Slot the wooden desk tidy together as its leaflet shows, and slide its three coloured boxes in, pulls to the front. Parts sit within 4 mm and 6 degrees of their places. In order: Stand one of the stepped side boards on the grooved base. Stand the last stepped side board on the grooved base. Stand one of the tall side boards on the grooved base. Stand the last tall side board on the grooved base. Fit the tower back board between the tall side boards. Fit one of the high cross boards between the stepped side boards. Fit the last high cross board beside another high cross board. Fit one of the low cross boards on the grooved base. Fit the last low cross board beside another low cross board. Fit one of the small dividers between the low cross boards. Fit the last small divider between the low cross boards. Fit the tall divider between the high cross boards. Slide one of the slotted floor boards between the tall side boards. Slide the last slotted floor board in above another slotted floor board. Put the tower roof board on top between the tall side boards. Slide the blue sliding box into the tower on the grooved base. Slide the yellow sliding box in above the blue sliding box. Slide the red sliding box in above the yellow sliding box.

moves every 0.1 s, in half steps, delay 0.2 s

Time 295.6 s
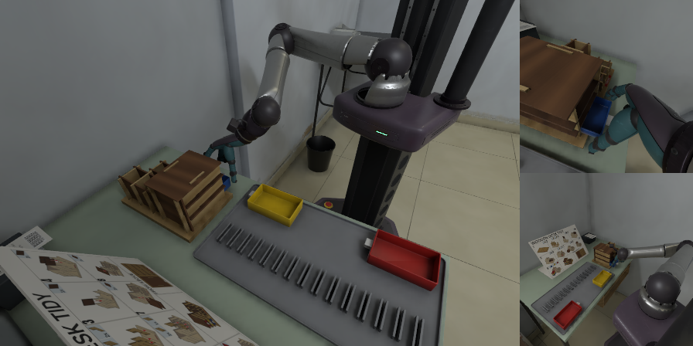C542 R465625397478590462416502554096t516489623i524604624m506605625r490540566l479539560e519558486

R566518514479500465500e547514540
R549526499482500471500e527522523
R533526493486498478500e516524511
R519518494491500485500
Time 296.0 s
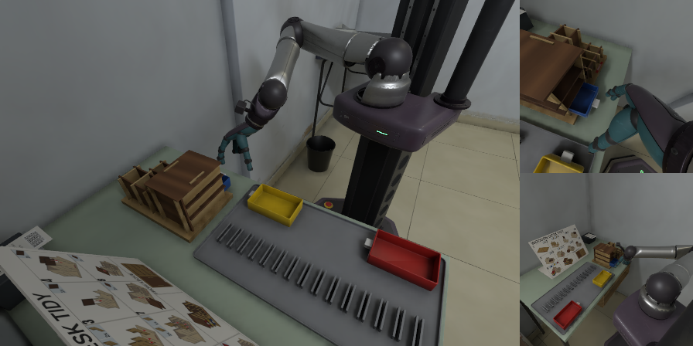C542 R478624402495588452419524553096t516489623i524604624m506605625r490540566l479539560e531558497

R509510496
hold
hold
R502500500
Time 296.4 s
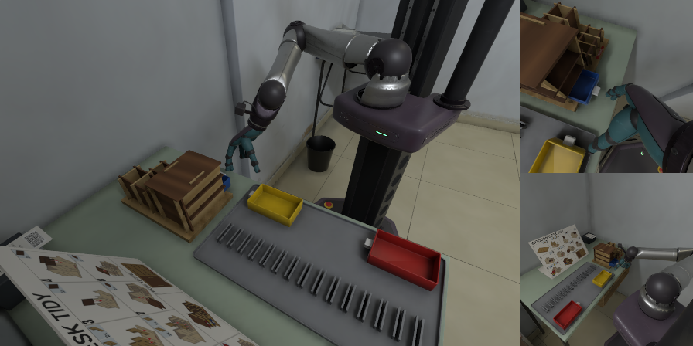C542 R482627401502585448421533551096t516489623i524604624m506605625r490540566l479539560e532560498

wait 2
R498498492
R493498485
R486498472
R479500465
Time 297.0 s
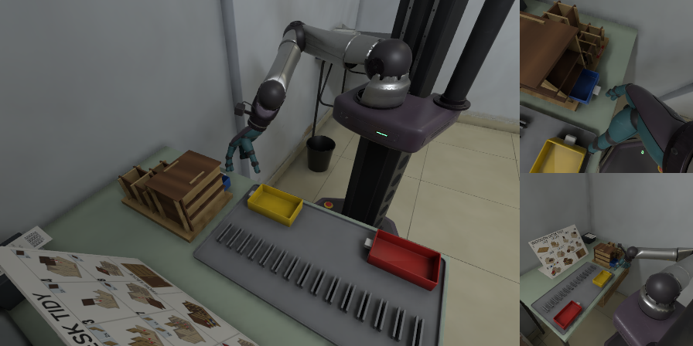C542 R481627400502585447421534551096t516489623i524604624m506605625r490540566l479539560e531560497

R475500458502498502500e459506465
R475498456e458510461
R475498458e462508463
R478498462500500500500
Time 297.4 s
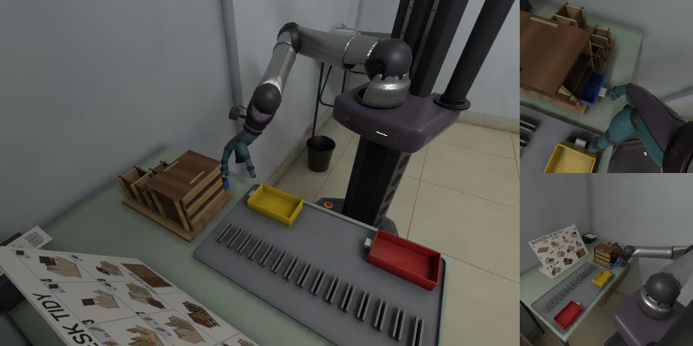C542 R477627394502585448420533551096t516489623i524604624m506605625r490540566l479539560e524560492

R482498469
R488498478
hold
hold
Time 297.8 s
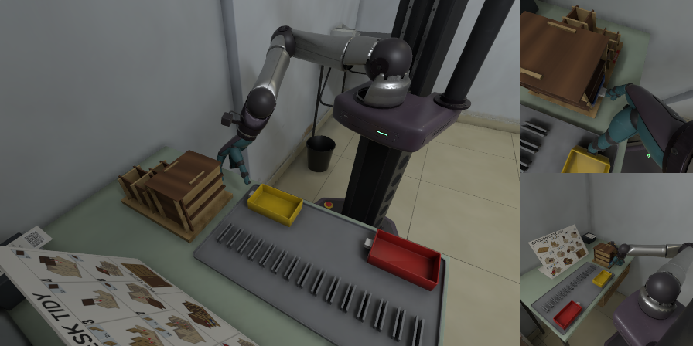C542 R474627388502586448420533551096t516489623i524604624m506605625r490540566l479539560e520561487

hold
hold
R514498520
R529498541500500502500
R547492562502496510500
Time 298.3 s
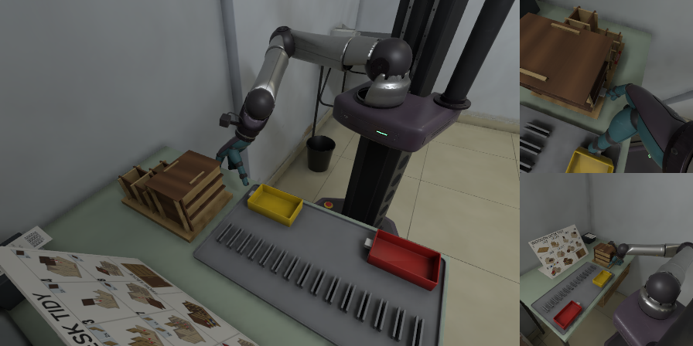C542 R474627388502585448420533551096t516489623i524604624m506605625r490540566l479539560e519561487

R557484564504490520500e573492569
R551476541506484529500
R539470511507480535500
R526468489508478539500
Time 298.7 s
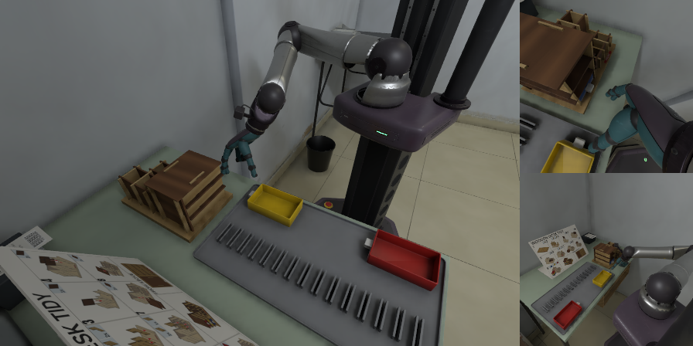C542 R481625398497586450416525548096t516489623i524604624m506605625r490540566l479539560e529559496

R522466479508476541500
R520466478508476541500
R520466476507476544500e502512502
R520468476507476544500e503518504
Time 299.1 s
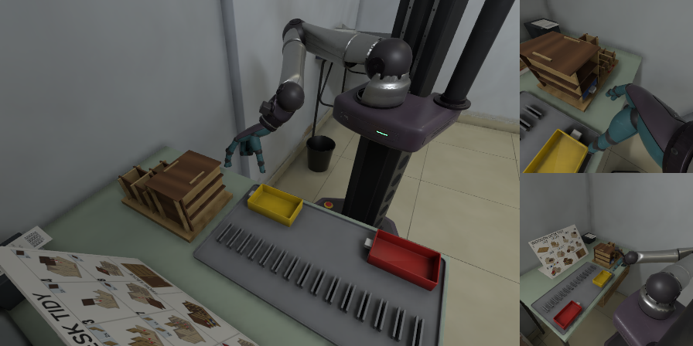C542 R484620395483586452407502537096t516489623i524604624m506605625r490540566l479539560e531558497

R520468476507476544500
R520466478508476541500
R518466476508476541500
R518466476507472535500
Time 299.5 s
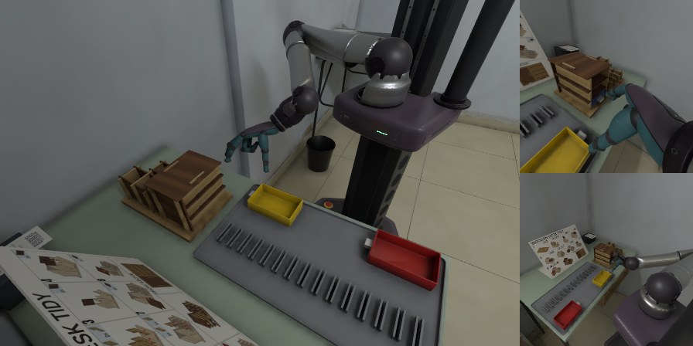C542 R487614392469583453405478523096t516489623i524604624m506605625r490540566l479539560e531560498

R516466477507468527500
R512468479509462513500
R510470480510458498500e533408512
R507472482512458489500e536386507
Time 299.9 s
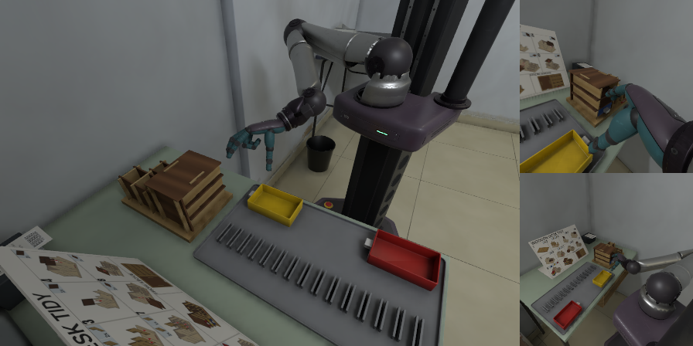C542 R489609388464579451408462506096t516489623i524604624m506605625r490540566l479539560e533555499

R507472484511458486500e535374493
R507472484511458484500e535366481
R507470482511456484500e532362465
R507472482511456484500e526362448
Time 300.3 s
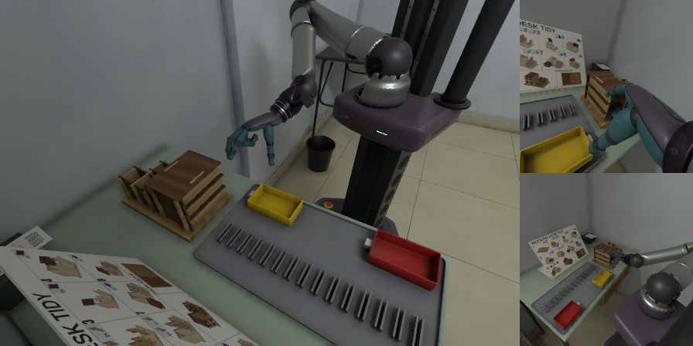C542 R490605385482585450407469481096t516489623i524604624m506605625r490540566l479539560e538536498

R504470481511456484500e523362430
R506472480511456486500
R506470480511456486500
R506470480511456486500
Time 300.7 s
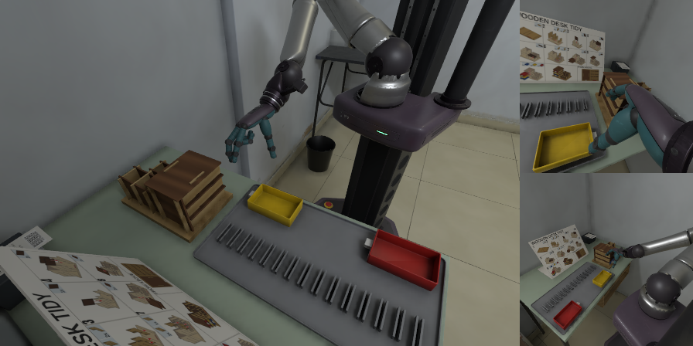C542 R492601382502589454413479456096t516489623i524604624m506605625r490540566l479539560e542514488

R506472480511458486500
R506472480512456487500
R506474480512456487500
R507480482512456487500
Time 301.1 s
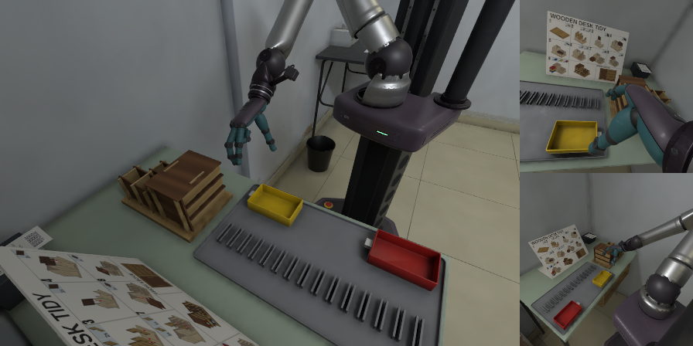C542 R494597379519591463425489435096t516489623i524604624m506605625r490540566l479539560e544496471

R507496482510458488500
R507538486508466490500
R504584491507476495500
R503620495
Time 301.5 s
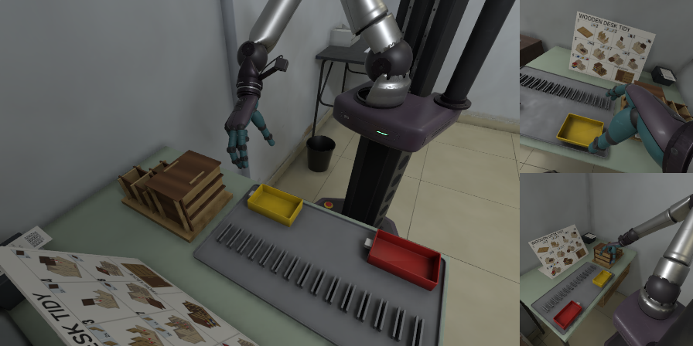C542 R495596377533591474442498419096t516489623i524604624m506605625r490540566l479539560e540493460

R504632499
R504616499500498500500
R504592501
R502556500
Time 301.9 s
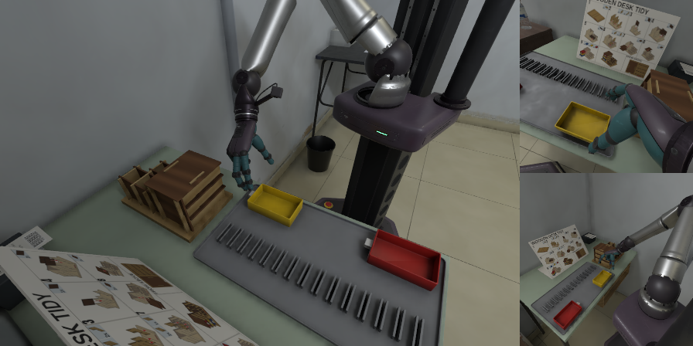C542 R495613376536591478447500415096t516489623i524604624m506605625r490540566l479539560e528503461

hold
R502508502
hold
hold
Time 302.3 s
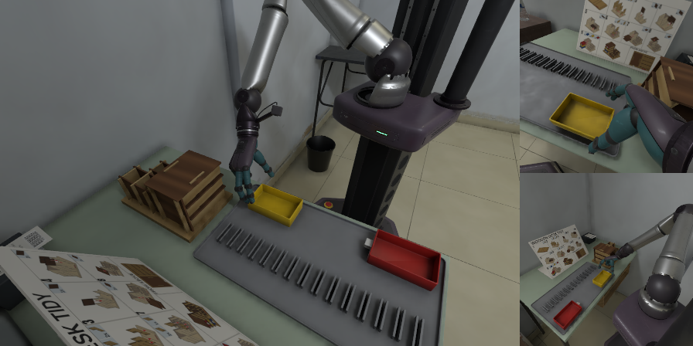C542 R495623376536591478447500415096t516489623i524604624m506605625r490540566l479539560e521513463

hold
R504514497
R504528497500502500500
R504538497
R502538500
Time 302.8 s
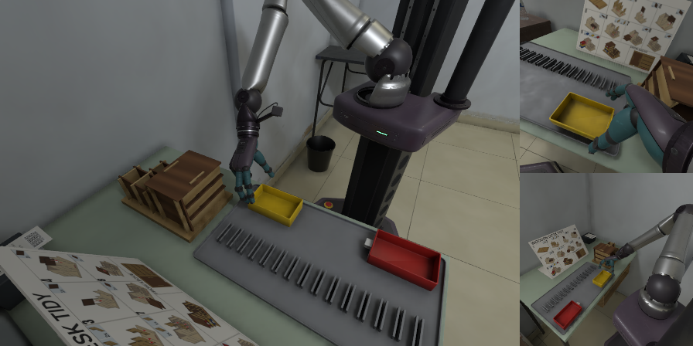C542 R495624376536591478447500415096t516489623i524604624m506605625r490540566l479539560e520514464

R502538500
R502536500
R502526502
hold
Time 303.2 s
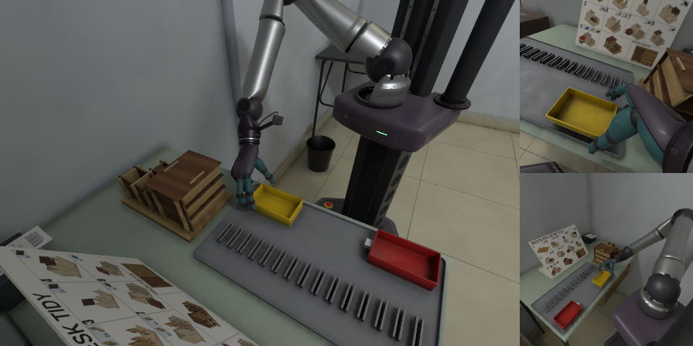C542 R496631376536591477446500416096t516489623i524604624m506605625r490540566l479539560e516520465

hold
hold
hold
Rt499508501i500493501m500494500
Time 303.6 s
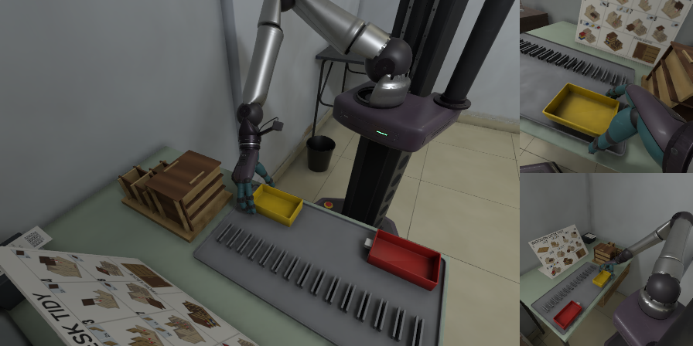C542 R496633376536591478446500416096t516489623i524604624m506605625r490540566l479539560e516522465

Ri500491501
Rt500507501m500494501
Rt500505500i500494500m500494500
Rt500504500i500495500m500495500
Rt500504500i500495500m500495500
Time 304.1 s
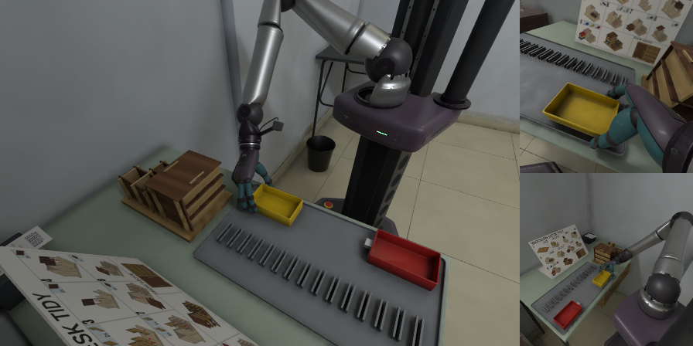C542 R496633376536591478446500416085t515497625i524596625m506598625r490540566l479539560e516522465

Rt500499500i499500500m500495500
Ri500501500m500495500
Rt500511501i500494501m500497500r500500499l500500499
Rt501524501i500489501m500493500r500500497l500500497
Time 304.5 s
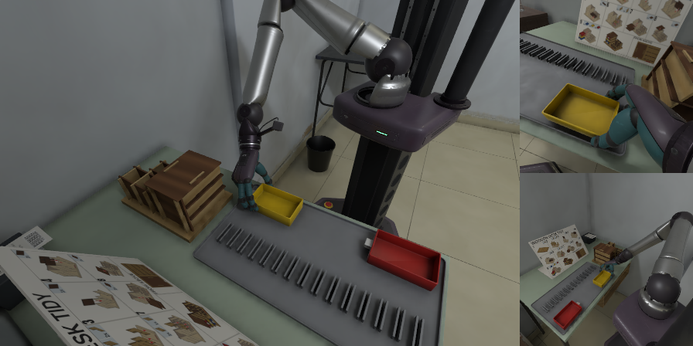C542 R496633376536591478446500416080t515497624i524593625m506592625r490540566l479539560e516522465

Rt501531499i499485500m500489499l501500497
Rm500487499r500500497
Rt502528499r500500497l501501497
Rr500500497
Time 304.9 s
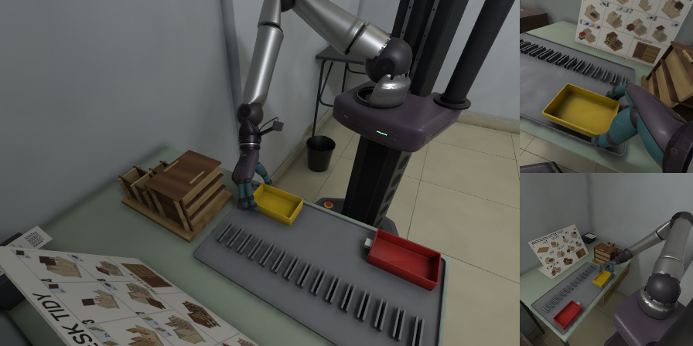C542 R496633376536591478446500416076t515501625i524592625m506592625r490540563l479539557e516522465

Rr500500497l500500498
Rr500500497l500500498
hold
R502492500
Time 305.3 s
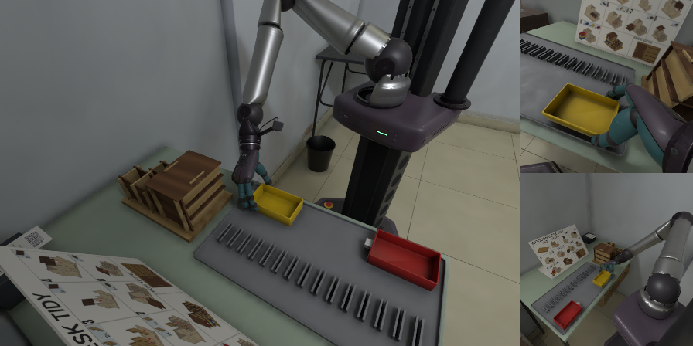C542 R496633376536591478446500416076t515501625i524592625m506592625r491540559l479540553e516522465

R502478500r499501498l500501499
R502456500
R502430500
R502410500t502527499r500501499l500501499
R502398500e557412479
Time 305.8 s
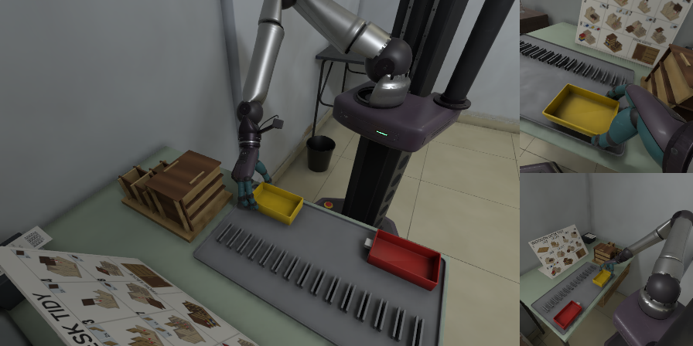C542 R496629376536591478446500416076t515501625i524592625m506592625r490541557l479541552e518517464

R502404502
R502418500r500502499
R502442500
hold
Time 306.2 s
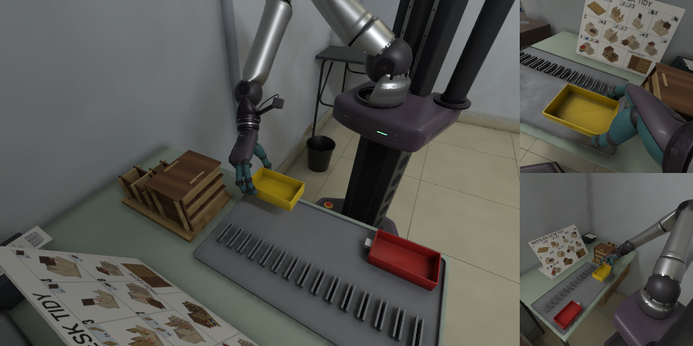C542 R496614376535591478446500416076t515501625i524592625m506592625r490542556l478542551e527504461

hold
R502494502
hold
hold
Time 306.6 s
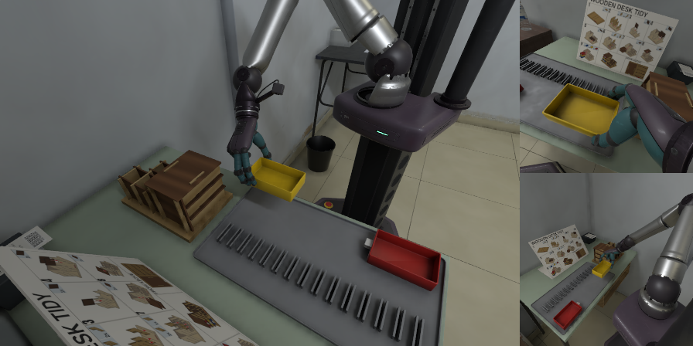C542 R496608376535591478446500416076t515501625i524592625m506592625r490543556l478542551e530501460

R498496509500508500500
R494492520500518500500
R490484533500532500500
R488480541500540500500
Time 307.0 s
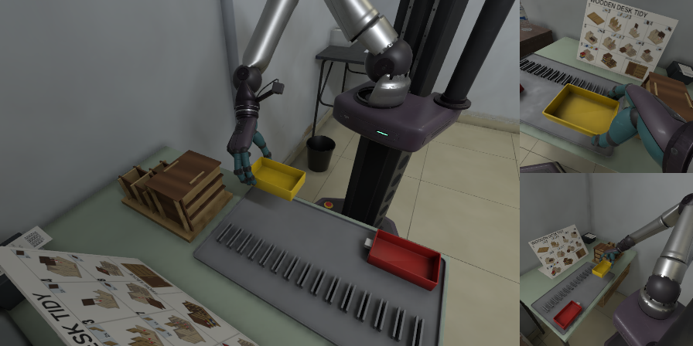C542 R495608376535591477444500417076t515501625i524592625m506592625r490543556l478542551e531500461

R483478548500548500500
R483478548500550500500
R483478550500550500500
R483478550500550500500
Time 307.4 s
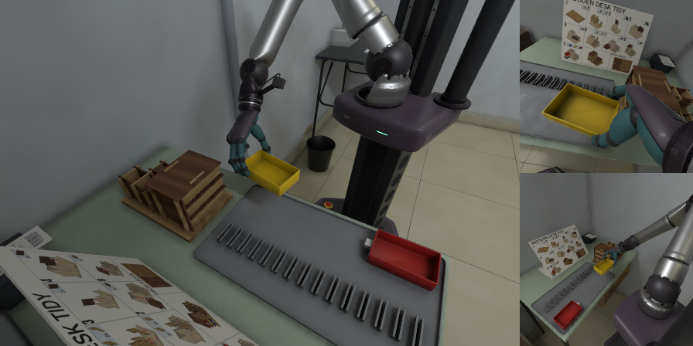C542 R493605382530591471430500429076t515501625i524592625m506592625r490543556l478542551e537497464

R483478550500550500500
R483478548498550500500
R483478548500550500500
R483478548500550500500
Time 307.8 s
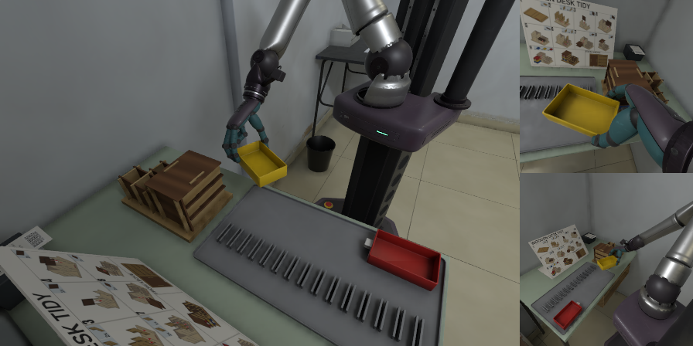C542 R489601390519591463411500455076t515501625i524592625m506592625r490543556l478542551e548492468

R483476548500550500500
R483478548500550500500
R483478548500550500500
R483478546500550500500
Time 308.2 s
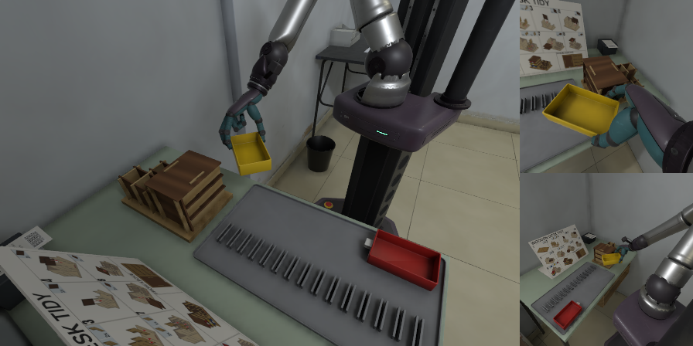C542 R485598398507591458402500483076t515501625i524592625m506592625r490543556l478542551e555488467

R483476546500550500500
R483478546500550500500e533472461
R483478546500550500500
R483478546500550500500
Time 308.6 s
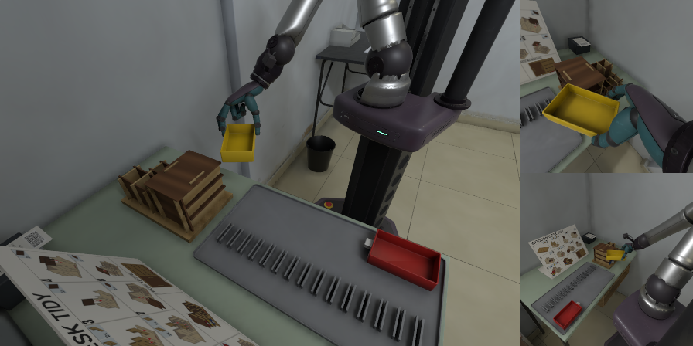C542 R482594406496591458401500511076t515501625i524592625m506592625r490543556l478542551e561484462

R483480546500550500500
R482492544500548500500
R485534538500540500500
R489580529500528500500e404566582
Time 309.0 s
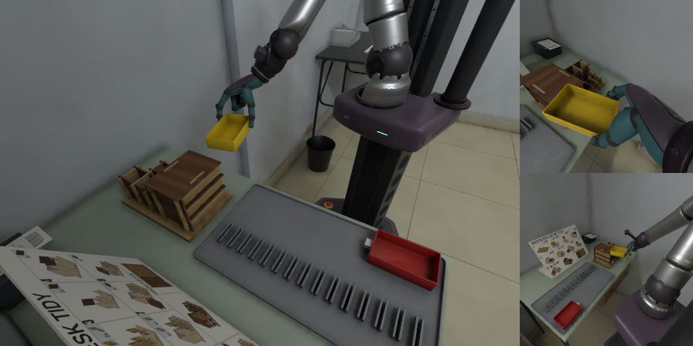C542 R478591413484591461408500539076t515501625i524592625m506592625r490543556l478542551e565480454

R495616515500516500500e369604611
R497628505e362624605
R494614489e376618573
R492592479e400600542
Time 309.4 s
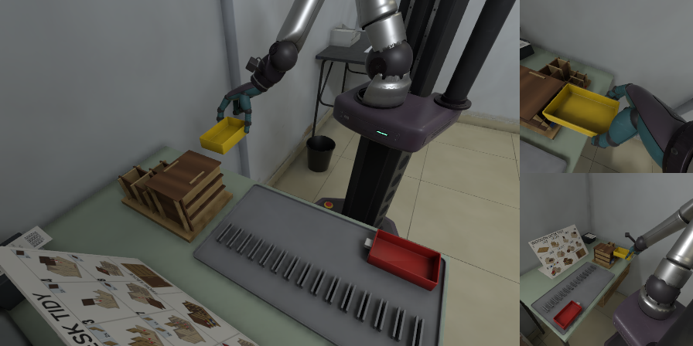C542 R476604418478591464415501553076t515501625i524592625m506592625r490543556l478542551e547493469

R492558481
hold
hold
hold
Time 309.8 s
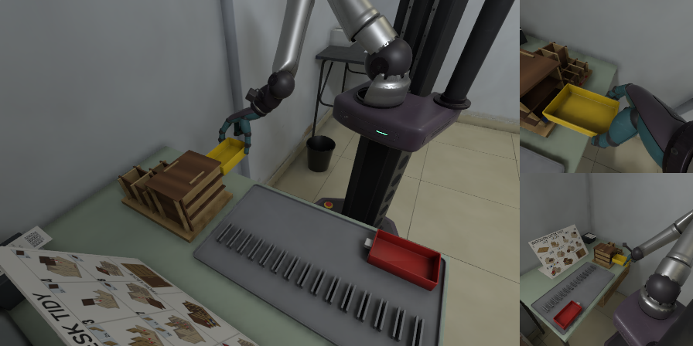C542 R475618416478591464415501553076t515501625i524592625m506592625r490543556l478542551e534506474

hold
R501498496
R498498492498500500500
R495498487
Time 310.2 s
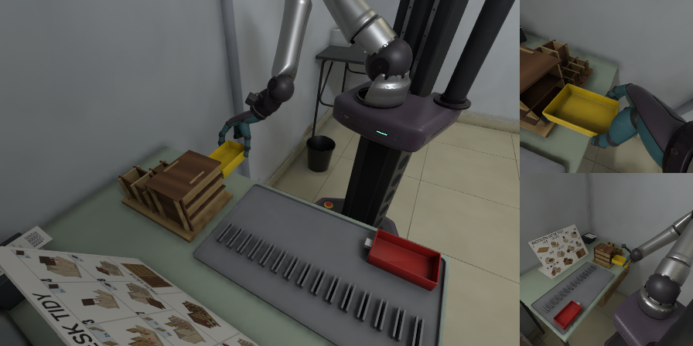C542 R475619415478591464415500553076t515501625i524592625m506592625r490543556l478542551e534506474

R491498484
R491498484
R491498485t503527499
R493498487
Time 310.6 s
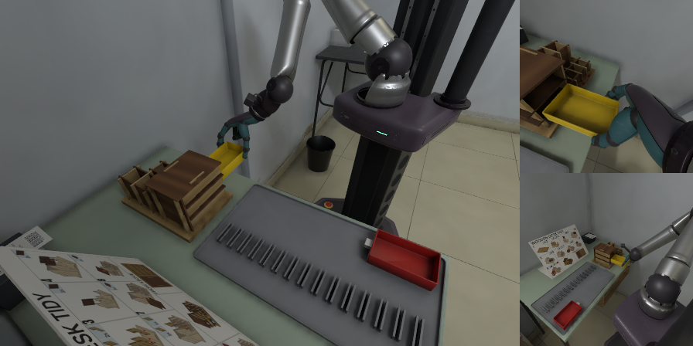C542 R473619413478590463415501553076t515501625i524592625m506592625r490543556l478542551e532507472

R494498489
hold
hold
hold
